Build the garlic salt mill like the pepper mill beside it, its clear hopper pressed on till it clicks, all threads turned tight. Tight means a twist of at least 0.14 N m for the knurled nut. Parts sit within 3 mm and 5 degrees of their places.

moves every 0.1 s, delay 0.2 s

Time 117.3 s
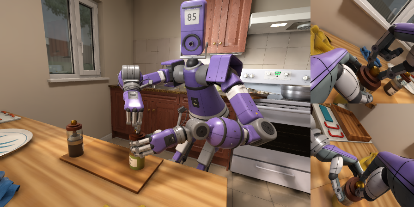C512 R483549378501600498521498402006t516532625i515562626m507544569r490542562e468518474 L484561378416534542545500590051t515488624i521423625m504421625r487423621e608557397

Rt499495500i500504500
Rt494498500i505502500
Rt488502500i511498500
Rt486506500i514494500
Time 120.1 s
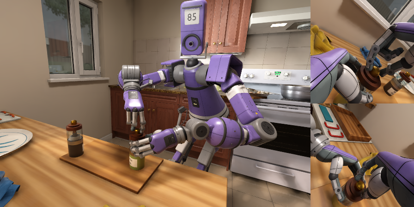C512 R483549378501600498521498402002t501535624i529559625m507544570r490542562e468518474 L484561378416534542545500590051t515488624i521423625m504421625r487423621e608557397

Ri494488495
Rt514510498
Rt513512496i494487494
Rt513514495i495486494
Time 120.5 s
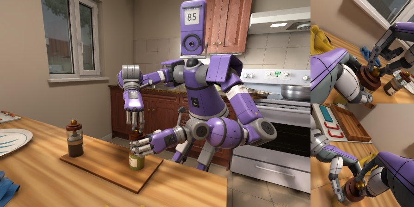C512 R483549378501600498521498402001t506535625i526558626m507544570r490542562e468518474 L484561378416534542545500590051t515488624i521423625m504421625r487423621e608557397

Rt512515494i495485493
Rt512516494i495485494
Rt511517494i496484494
hold
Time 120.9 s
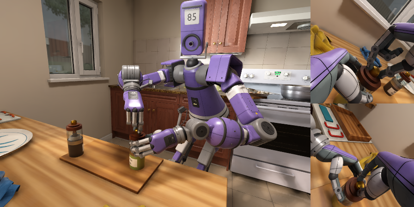C512 R483549378501600498521498402005t510532625i521561626m507544570r490542562e468518474 L484561378416534542545500590051t515488624i521423625m504421625r487423621e608557397

Rt504500500i498501500
Rt504497500i499503500
Rt503496500i499505500
Rt500497499i501503499
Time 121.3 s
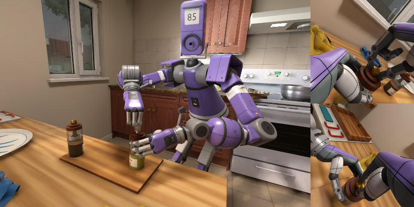C512 R483549378501600498521498402009t514530625i516564626m507544570r490542562e468518474 L484561378416534542545500589051t515488624i521423625m504421625r487423621e608557397

Rt493499499i506501499
Rt487503500i511497500
Rt486506500i513494500
Rt491508500i508493500
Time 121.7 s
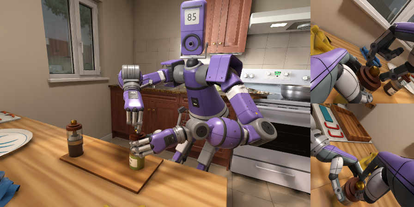C512 R483549378501600498521498402012t512528624i519566625m507544570r490542562e468518474 L484561378416534542545500590051t515488624i521423625m504421625r487423621e608557397

Rt501511499i500490498
Rt510515498i494486496
Rt513516497i493484495
Rt513510498i494488496
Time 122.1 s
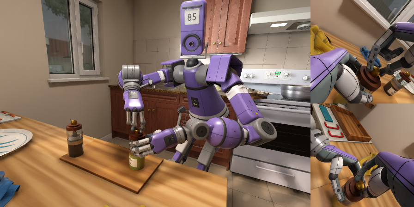C512 R483549378501600498521498402000t503537624i528558625m507544570r490542562e468518474 L484561378416534542545500590051t515488624i521423625m504421625r487423621e608557397

Rt513510498
Rt514511497i494487494
Rt514512496
Rt514513495i494486494
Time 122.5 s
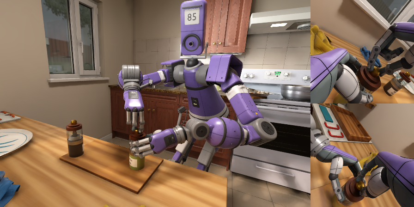C512 R483549378501600498521498402001t504536624i525558626m507544570r490542562e468518474 L484561378416534542545500590051t515488624i521423625m504421625r487423621e608557397

Rt515515495
Ri495485494
Rt514517494
hold
